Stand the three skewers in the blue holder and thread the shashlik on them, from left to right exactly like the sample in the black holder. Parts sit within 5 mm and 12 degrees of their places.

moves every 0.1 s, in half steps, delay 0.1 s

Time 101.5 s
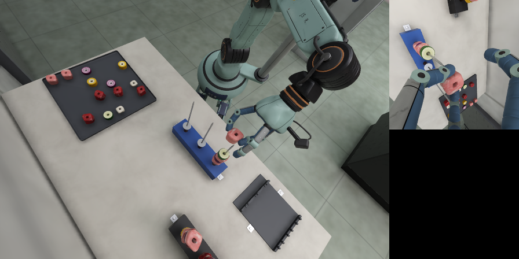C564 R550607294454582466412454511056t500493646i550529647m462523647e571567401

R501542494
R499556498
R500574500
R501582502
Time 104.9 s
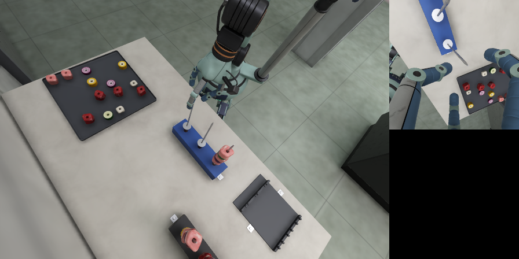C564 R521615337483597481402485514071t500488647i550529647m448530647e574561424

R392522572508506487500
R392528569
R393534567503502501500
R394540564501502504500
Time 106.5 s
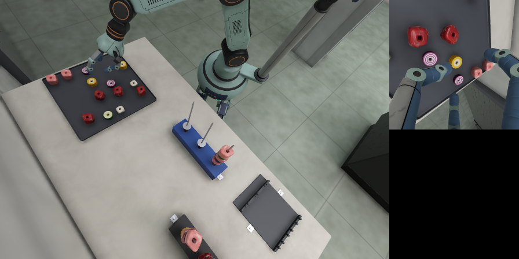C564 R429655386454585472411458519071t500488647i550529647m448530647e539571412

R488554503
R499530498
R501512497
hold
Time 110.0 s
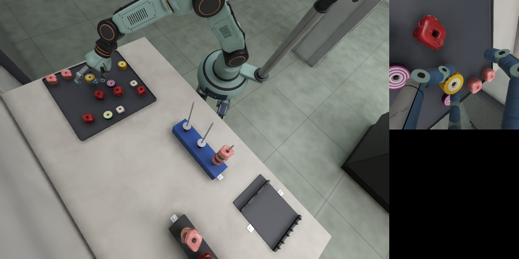C564 R416668381451582471413455519058t500493647i550529647m461525648e525580409

R594430442509496492500
R601436439509496492500
R601436439509494492500
R603436438508494490500
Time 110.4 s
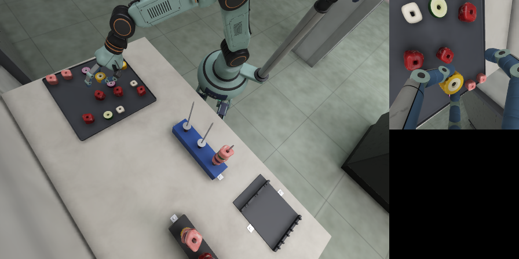C564 R435652369456586475410458514058t500493647i550529647m461525648e543571408

R602436437508494490500
R600436438508494490500
R600436438509494492500
R602436437507494493500
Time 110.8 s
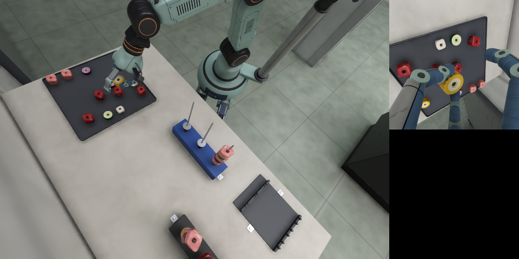C564 R457639357462590478408463508058t500493647i550529647m461525648e557566410

R602436437506494491500
R602434437508494490500
R602436437508494490500
R604438436506494491500
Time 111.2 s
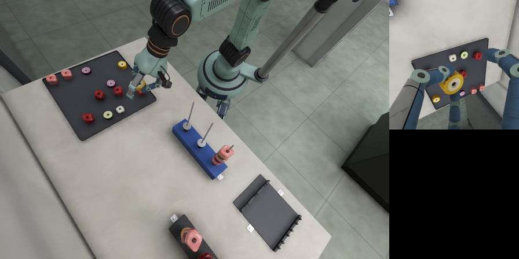C564 R479625344467593482406467503058t500493647i550529647m461525648e565564412

R604440436504494492500
R604446433502494496500
R605454430496494501500
R607464426487494506500
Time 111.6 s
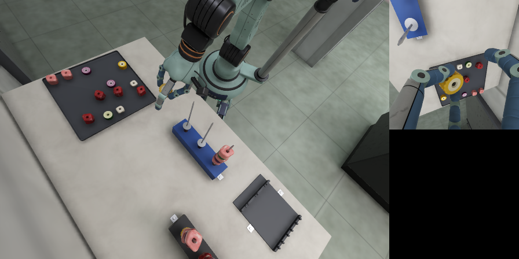C564 R502612330471594484405470498058t500493647i550529647m461525648e567564412

R609476425482494512500
R609490425476494518500
R608502423475494519500
R604510428480496513500
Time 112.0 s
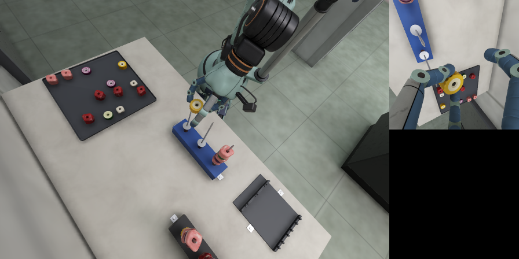C564 R525606314463589472408461499058t500493646i550529647m461525648e569563415

R594514435487496509500
R572512449
R550510467
R523506484
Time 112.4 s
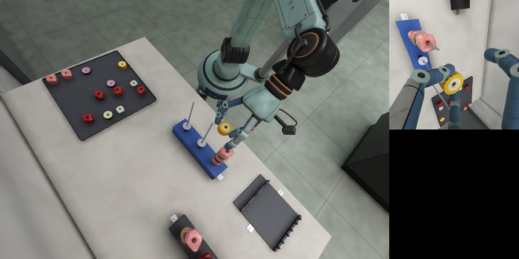C564 R545608300457582462411454501058t500493647i550529647m461525648e570564411

R507502496497500499500
hold
hold
R509504482
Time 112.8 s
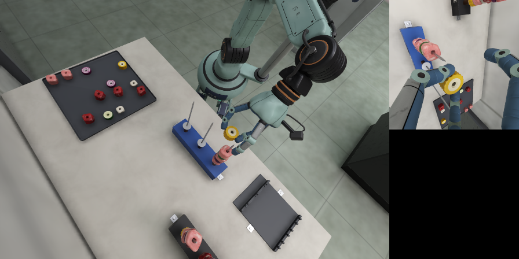C564 R548608298457582461411454502058t500493647i550529647m461525648e570564409

R518506466
R518514466
R510522479
R505528489
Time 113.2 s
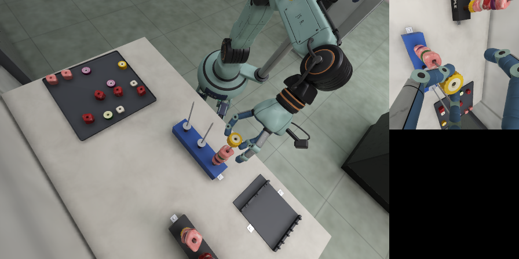C564 R551610293457582462411454502058t500493647i550529647m461525648e571566404

R502536496
R500548500
R498556501
R500548500
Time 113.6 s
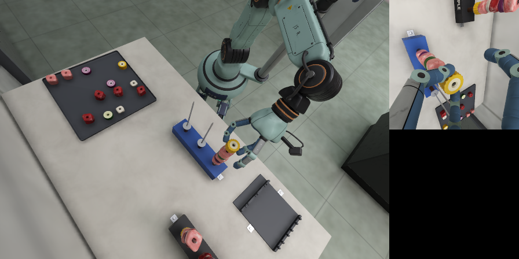C564 R551618292457582461411454502058t500493647i550529647m461525648e571567403

R500532500
R501516502
hold
hold
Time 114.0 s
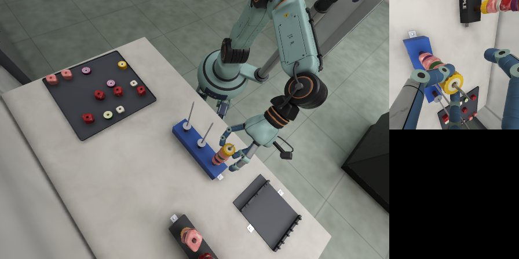C564 R551626292457582461411454501058t500493646i550529647m461525648e571567403

R500500500
Rt500495500m490506500
Rt500494499
Rm490506500
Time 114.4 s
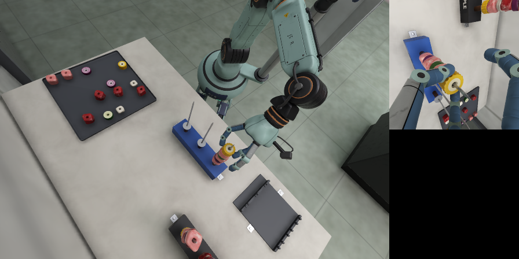C564 R552626292457582461411454501060t500492646i550529647m459526648e571567403

Rt500497500m492504499
Rt500500501m497500499
Rt500501501m500498499
hold
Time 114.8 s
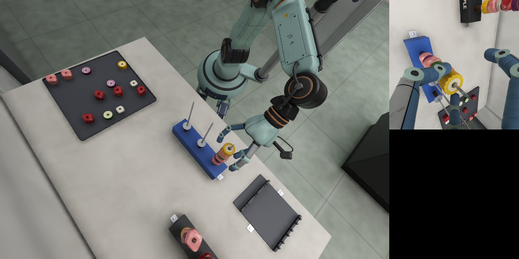C564 R552626292457582461411454501071t500487646i550529647m448531647e571567403

Rt500501500
hold
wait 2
R519494518
R542482537
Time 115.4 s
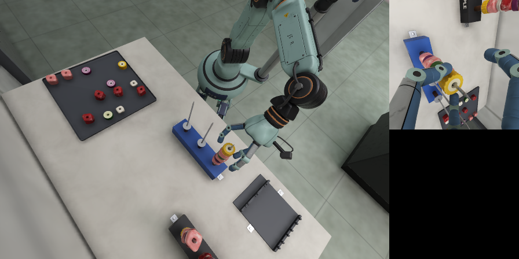C564 R552626292457582461411454501069t500488647i550529647m450529647e571567403

R557450549501498502500
R554428548502496503500
R513432530504492507500
R462452511508488512500
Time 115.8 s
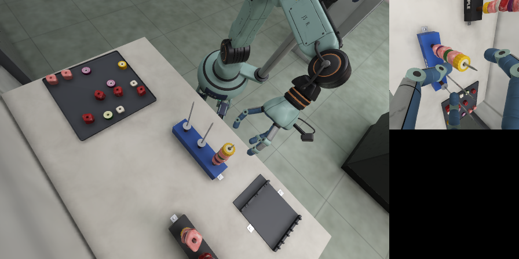C564 R562614302457581461412453499069t500488647i550529647m450529647e571564411

R415466513504500507500
R387472532498516501500
R376474545493524497500
R377480546493526497500
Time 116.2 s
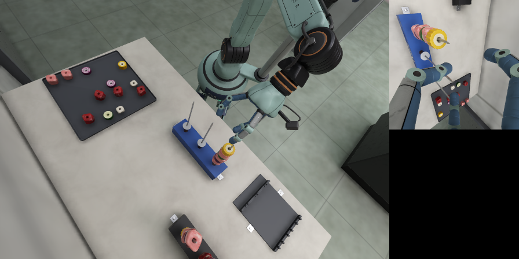C564 R543607307452580464414450502069t500488647i550529647m450529647e569563416

R376496545493526497500
R375510543493524497500
R376526542496520498500
R379540538499516498500
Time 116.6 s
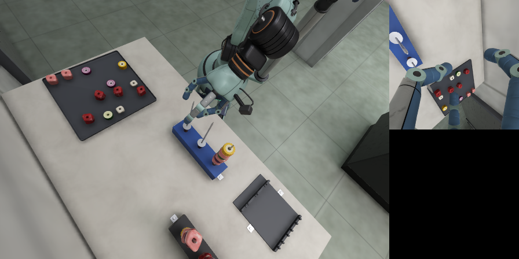C564 R516607316449580468414453519069t500488647i550529647m450529647e570562420

R382558533499512498500
R387570530500510500500
R390576530500508500500
R395580527500506500500
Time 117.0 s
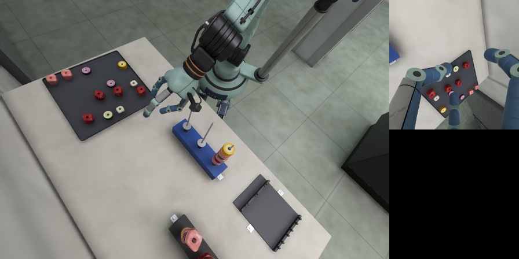C564 R490620324448581473415454527069t500488647i550529647m450529647e569563416

R395582527501506502500
R394584528503506501500
R394584528
R394582525500504500500
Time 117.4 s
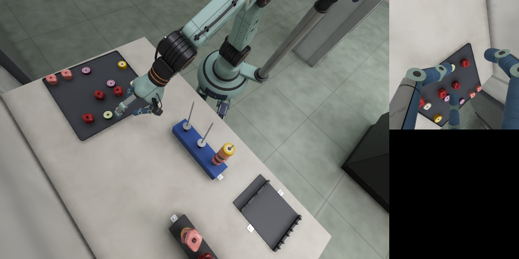C564 R467637330447581476416454530069t500488647i550529647m450529647e561566407

R394582525500506500500
R394584525500506500500
R401580525500506500500
R413568522
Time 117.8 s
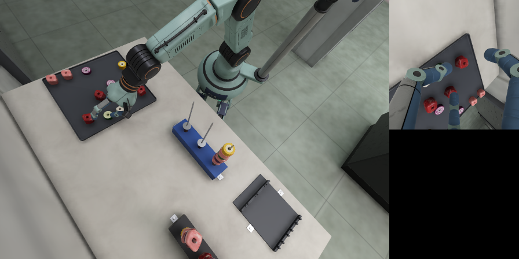C564 R445654335447582478417455533069t500488647i550529647m450529647e547574399

R432554517501502502500
R452538511501502502500
R477518506500502500500
R494506502
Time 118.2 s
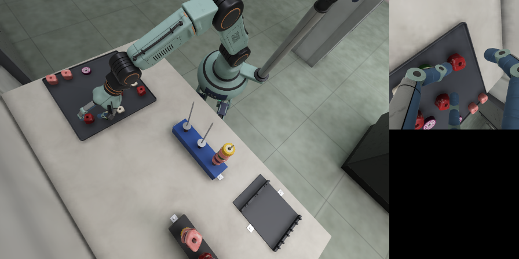C564 R431664339446582480418455534069t500488647i550529647m450529647e535581395

hold
hold
R472508490
R446518481500502500500
R439540481500504500500
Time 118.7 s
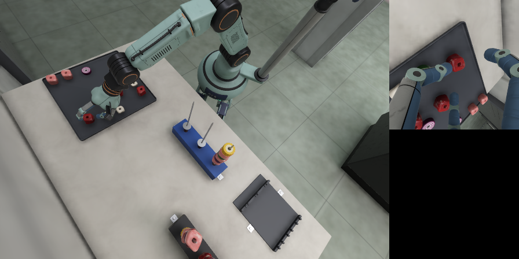C564 R429665338446582480418455534069t500488647i550529647m450529647e532583394

R452550486
R474548493
R492538498
R500520500
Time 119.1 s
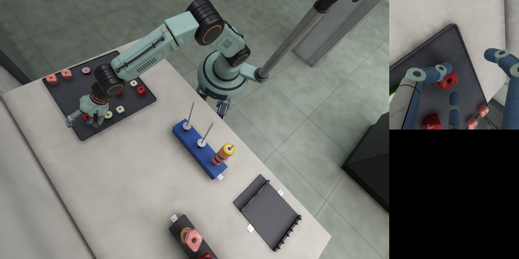C564 R419674335446582481418455536069t500488647i550529647m450529647e523593390

hold
hold
Rt500504500m508495500
Rm510494500
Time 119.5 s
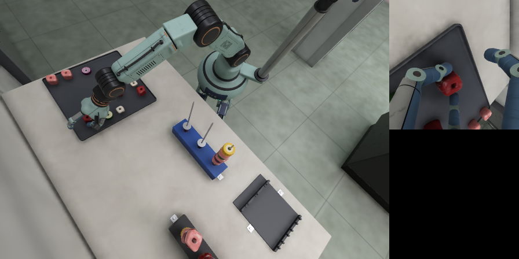C564 R419677335446582481418455536069t500488647i550529647m450529647e522594389

Rm510494500
Rm509495500
Rm508495500
Rm509495499
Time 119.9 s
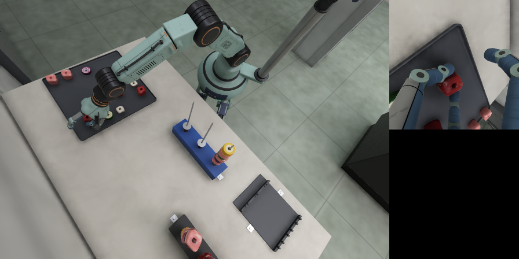C564 R419677335446582481418455536059t500491647i550529647m460523647e522594389

Rt500502500m510494499
Rt500503499
Rt500504498
Rt500505497
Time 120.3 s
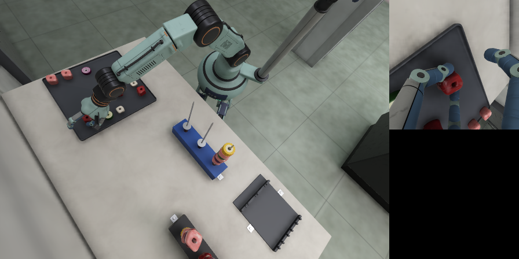C564 R419677335446582481418455536057t500491647i550529647m463522647e522594389

Rt500506497
hold
R500496500
R500472500
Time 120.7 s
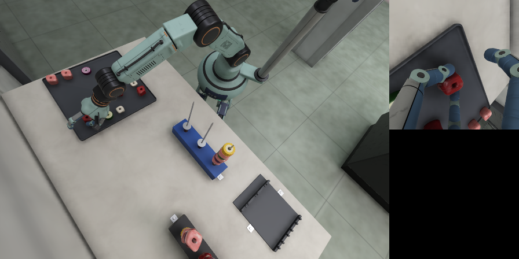C564 R419677335446582481418455536057t500492646i550529647m462523647e522594389

R506442498
R533420495500496500500
R564412488500492500500
R593412484500490500500
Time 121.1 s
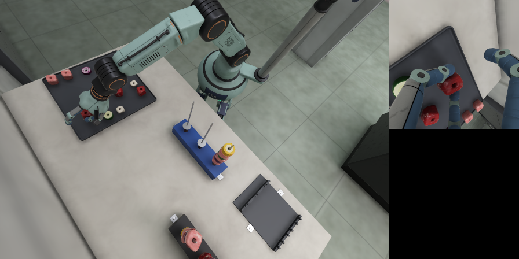C564 R424664334446582479418454534057t500493646i550529647m462523647e526589391

R608422481500488500500
R614428479502486499500
R615428478502486499500
R615428478502486499500
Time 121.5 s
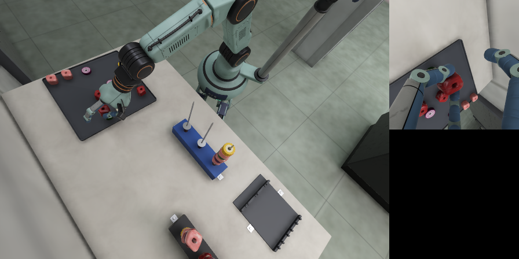C564 R447647330448581475415454526057t500493646i550529647m462523647e544576397

R616428480501486497500
R616428480501486497500
R615428478499486498500
R615428478500486500500
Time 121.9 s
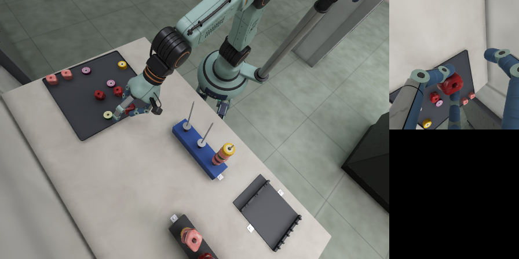C564 R472631326451582470413454517057t500493646i550529647m462523647e560567406

R615430478502486499500
R613430478501486497500
R615428478501486497500
R618434479502488499500
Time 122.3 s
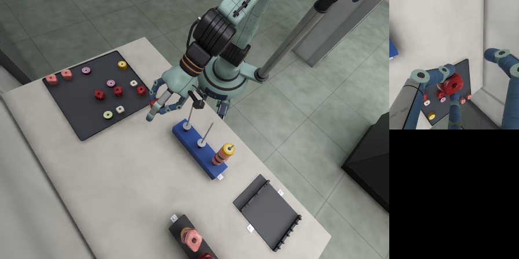C564 R497616321454582465412454509057t500493646i550529647m462523647e570563416

R621446477500490500500
R619466476499492498500
R610486477499494498500
R586500481
